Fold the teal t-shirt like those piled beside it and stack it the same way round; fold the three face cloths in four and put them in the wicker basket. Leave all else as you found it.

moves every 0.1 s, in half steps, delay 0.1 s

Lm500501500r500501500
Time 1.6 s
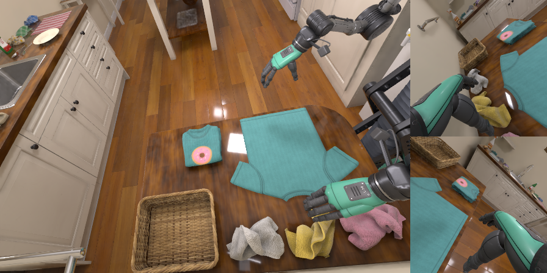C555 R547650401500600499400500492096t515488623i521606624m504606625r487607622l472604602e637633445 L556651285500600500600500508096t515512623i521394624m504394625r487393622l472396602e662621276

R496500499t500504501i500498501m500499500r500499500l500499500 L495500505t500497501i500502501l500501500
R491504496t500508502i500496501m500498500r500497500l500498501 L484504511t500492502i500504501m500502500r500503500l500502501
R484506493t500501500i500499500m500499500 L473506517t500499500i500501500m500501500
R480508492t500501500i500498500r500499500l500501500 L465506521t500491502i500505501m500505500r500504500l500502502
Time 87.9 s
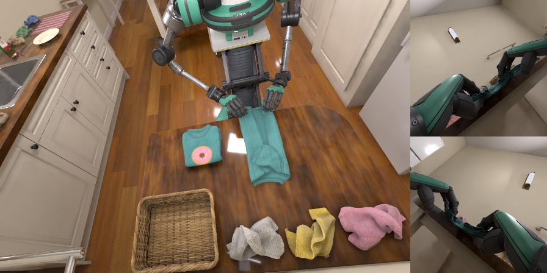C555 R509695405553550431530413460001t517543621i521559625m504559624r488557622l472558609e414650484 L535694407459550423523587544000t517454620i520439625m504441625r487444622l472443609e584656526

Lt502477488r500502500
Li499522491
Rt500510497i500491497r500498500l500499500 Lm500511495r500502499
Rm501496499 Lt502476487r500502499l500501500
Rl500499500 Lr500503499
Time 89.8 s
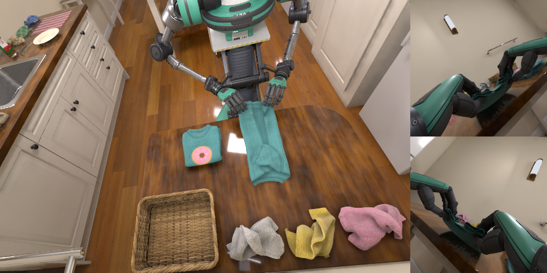C555 R509682402552560439531421447001t516542623i521558626m504558625r487552622l472554609e412648491 L536681404460561432523579557000t520454621i522440626m504447624r487448621l472447609e595654524

R499472486510500500500e529516533 L501472485510500500500i496524490
R499472486508500498500e509506504 L501476485510500500500t498474486m500506497
R502468481508500498500e473488456 L501472482510500500500
R503466473515500501500e446466409 L501466473513500502500r500501500
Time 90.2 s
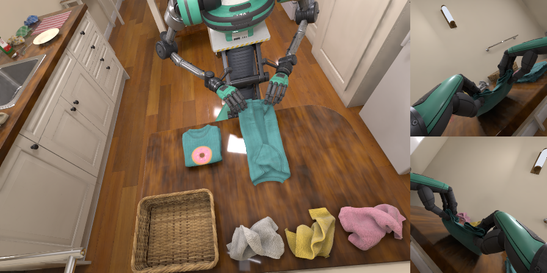C555 R509675399552565444531425442001t516542623i521558626m504558625r487552622l472554609e416650497 L536675401459566437522574563000t519453621i517439626m504449623r487449621l473448609e603653519

R501464465519500502500t501514495i500488496m501495498e440452389 L501460465516500501500i504526490m501506497l500501500
R499464462519500502500t501518493i499487495m501494498e453448395 L502458459518500501500
R500466459518500501500t502521490i499485494m501492497 L502462459518500501500t501475485
R500466457518500501500t502525487i499482492m500491496l500499500 L502464457516500501500r500501500
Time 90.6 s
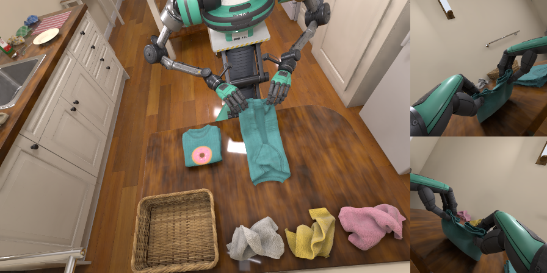C555 R510668392552571452531432434001t516542623i521558626m504558625r487552622l472554609e406642477 L536668394459573445522567571000t520452621i518439627m504449623r487450621l473448609e612652505

R502470457518500501500t503528485i499480491m500490495r500499500 L502470457516500501500t500474485
R502474455518500501500t504531482i498478490m500489494 L503474455516500501500
R501478451516500501500m501489495 L503478453516500501500
R500480449516500501500 L502480449515502501500i501527489m500506497
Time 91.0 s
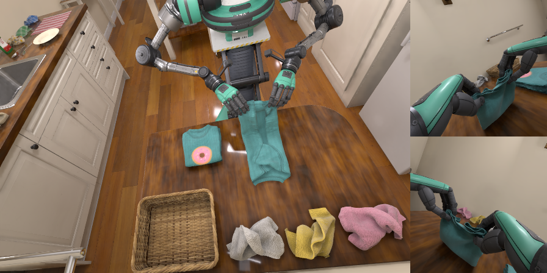C555 R510662383551577462532441425000t516543623i521558626m503558625r487551622l472553609e403634462 L536661385459579454521557579000t521452621i519439627m504450623r487451621l473449609e618649489

R502480449514500499500t503532482m501488495l500499500 L502482447515500501500l500501500
R502480449514500499500t501529485i494481492m501489495r500499500 L502482447514500499500
R502484447514500499500 L502484447512500500500r500501500
R502488447513500502500m501489495 L502488447512500500500t499474485m501504498e495480442
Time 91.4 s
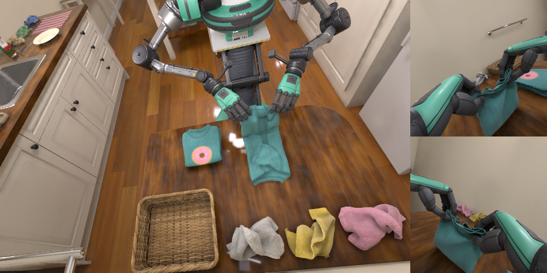C555 R510659373551581470532450420000t518543623i524557626m504558626r487551622l472553609e405629451 L537658374458583463521548585000t521452621i520439627m504452622r487451621l473449609e618646474

R502492449510500500500t503526487i500481492m500490495 L502492449513500502500
R503494451510502500500t504529485i502479491m500489495 L503494451511500502500
R501498453510502500500t504528485e517478462 L501500453508500500500
R502502455508500500500t502523489i498483493m501491496 L502502455508500500500i499528488
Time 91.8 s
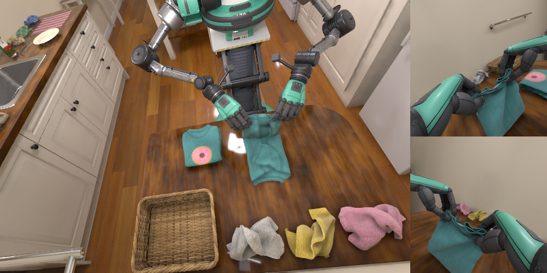C555 R511657362551583477532457415000t516543623i522558626m503557626r487550622l472552609e408625442 L537656363458586471521541589000t522452621i520439627m504452623r487452621l473449609e616642463

R500504457508500500500t501517493i492488496m501495498l500499500 L502504455508500500500
R502506459508500500500t501516493i492489496r500499500 L502508457508500500500
R502508459506500501500t502512495i496488496m501495498 L503510461506500499500m500504498
R501512463506500501500 L503510463504498499500
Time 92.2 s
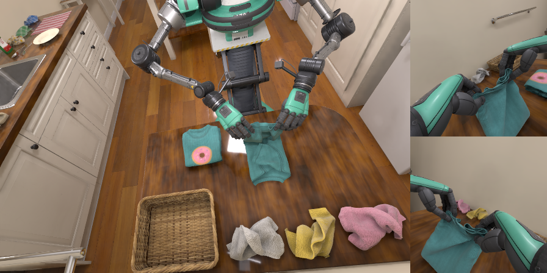C555 R511659352551584483532463413000t515546623i523557626m503555625r487550622l472552609e412621435 L537658354457587477522535591000t523452621i522439627m505453622r487452621l473449609e613640455

R499512465506500499500 L501510465504498501500
R500512467504500499500t502512495i499487495 L502514467506500501500
R502512469504500501500 L502514469t498473484
R501512471504500501500 L501512473502500500500
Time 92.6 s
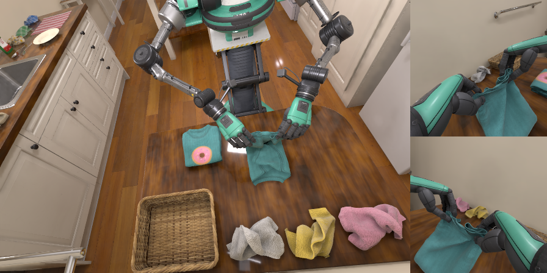C555 R511661345551585486532466411000t515545623i521558627m503555625r487549622l472551609e417619430 L538660346457588480521531593000t523452621i522439627m504454622r487452621l473449609e609639449

R502512477 L502512477502500500500
R500510480502502500500 L502510479502500500500
R501508485 L499508484502500500500
R498504492
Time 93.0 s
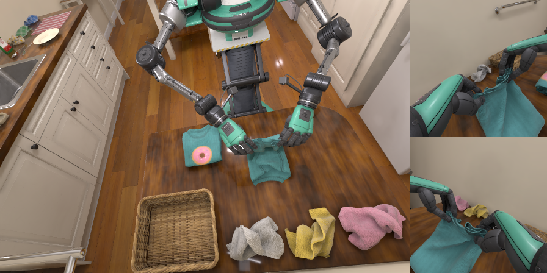C555 R512664340550586488532469411000t515545623i522558626m504555625r487549622l472551609e420618427 L538663341457589482521529593000t523452621i522439627m504454622r487452621l473449609e605638446

R500500498
hold
hold
hold
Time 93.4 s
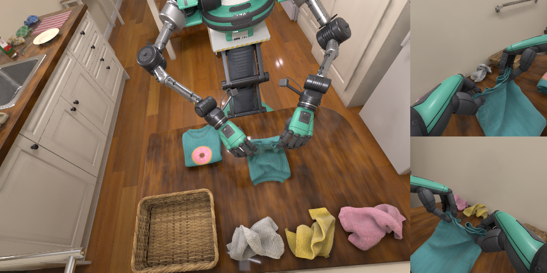C555 R511665338550586488532469410000t515545623i522558626m504555625r487549622l472551609e421618426 L538664340458589482522529593000t523452621i522439627m504454622r487452621l473449609e605638445

R501504494502500500500 L503504493502500500500
R502506487 L504508487
R503510483502498502500 L502510481502500502500
R504512479502498502500e519490484 L502512479504500501500
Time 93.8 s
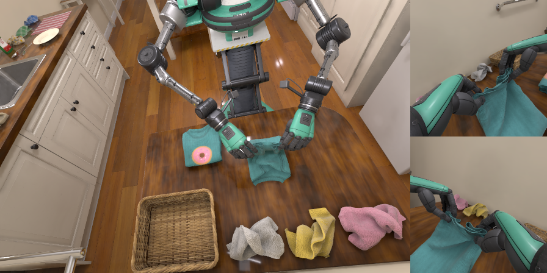C555 R512666337550586489532470410000t515545623i522558626m504555625r487549622l472551609e422618425 L538665338458589483522528594000t523452621i522439627m504454622r487452621l473449609e604638444

R504514477504500499500 L504514477
R503516475504500499500 L503516475502500500500
R503520475504500501500 L505520475504498499500
R503522473504500501500 L503520473
